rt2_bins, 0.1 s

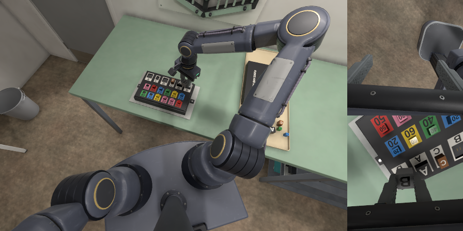R 456 -190 112, -1 0 -100, 85 53 -1, 27. L 172 460 357, 0 0 -100, 10 -99 0, 110. Base. Head -15 66. Camera 29 -15 745, 39 -10 -91, -26 -97 0

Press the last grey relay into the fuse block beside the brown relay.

0 144 144 127 127 129 146 252 128 128 128 128 128 128 0 128 128 128 128 128
